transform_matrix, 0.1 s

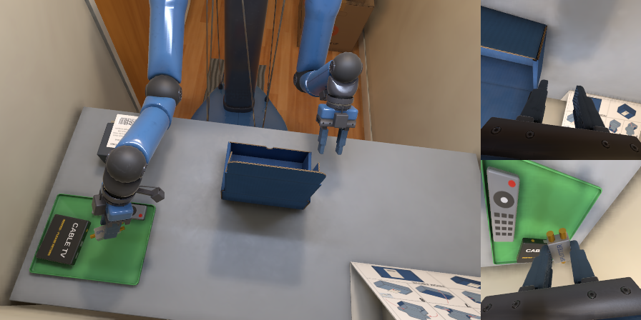R 752 -323 131, 40 -36 -84, 87 45 22, 30. L 510 246 126, 64 0 -77, 0 100 0, 40. Base. Camera 906 -35 896, -41 3 -91, -2 100 5
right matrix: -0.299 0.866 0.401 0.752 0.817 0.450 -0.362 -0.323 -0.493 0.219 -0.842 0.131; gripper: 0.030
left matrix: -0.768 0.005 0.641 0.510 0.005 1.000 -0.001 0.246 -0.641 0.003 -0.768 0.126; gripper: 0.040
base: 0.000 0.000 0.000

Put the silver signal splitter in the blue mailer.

right matrix: -0.401 0.814 0.420 0.711 0.764 0.550 -0.336 -0.294 -0.505 0.186 -0.843 0.130; gripper: 0.020
left matrix: -0.768 0.005 0.641 0.511 0.005 1.000 -0.001 0.246 -0.641 0.003 -0.768 0.126
